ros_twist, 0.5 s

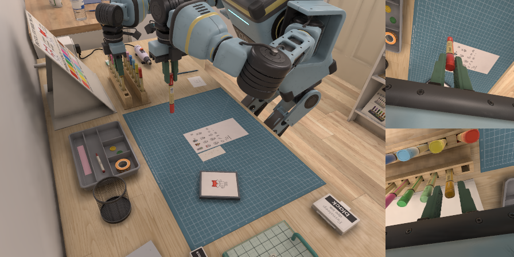R 629 -59 144, 0 0 -100, -15 99 0, 29. L 489 199 227, 0 0 -100, -97 -23 0, 15. Base. Camera 661 920 652, -25 -72 -65, -95 32 1

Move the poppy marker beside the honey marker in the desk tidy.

right_twist: {linear: {x: -0.053, y: 0.021, z: 0.078}, angular: {x: 0.00, y: 0.00, z: 0.00}}
right_gripper: {position: 0.029}
left_twist: {linear: {x: 0.000, y: 0.000, z: 0.000}, angular: {x: 0.00, y: 0.00, z: 0.00}}
left_gripper: {position: 0.000}
cmd_vel: {linear: {x: 0.000, y: 0.000}, angular: {z: 0.000}}
